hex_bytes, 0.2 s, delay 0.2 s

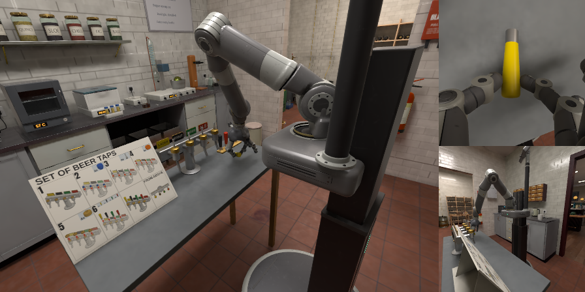R 72 529 1053, -4 97 23, 91 -6 40, 22, tips 0 -25 175, 30 99 174, 0 20 178, -30 101 173. Base. Camera 1392, -3 42 91, 100 6 0

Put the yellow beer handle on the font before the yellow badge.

7F38137DA7F26908F0F568008008008007E58098008008008007F3804800800800
